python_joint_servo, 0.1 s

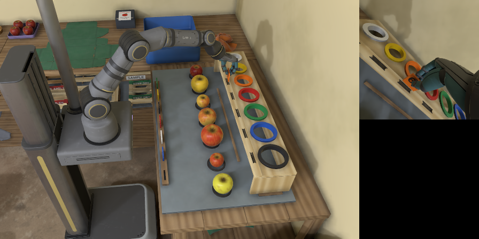R joints -16 34 11 76 -35 37 45, 614 205 180, 6 0 -100, 100 0 6, 1, tips 13 32 104, 18 45 105, 4 45 105. Torso joints 512. Base. Camera 279 -925 1028, 7 71 -70, 99 -10 0
arm.servo_j([-0.276, 0.591, 0.195, 1.325, -0.618, 0.651, 0.789])
arm.gripper.move(0.001)
arm.move_thumb(0.013, 0.032, 0.104)
arm.move_index(0.018, 0.045, 0.105)
arm.move_middle(0.004, 0.045, 0.105)
torso.move(0.512)
base.move(0.000, 0.000, 0.000)

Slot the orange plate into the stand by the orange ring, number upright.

arm.servo_j([-0.264, 0.601, 0.210, 1.319, -0.609, 0.650, 0.751])
arm.gripper.move(0.000)
arm.move_thumb(0.014, 0.042, 0.101)
arm.move_index(0.017, 0.039, 0.103)
arm.move_middle(0.004, 0.041, 0.102)
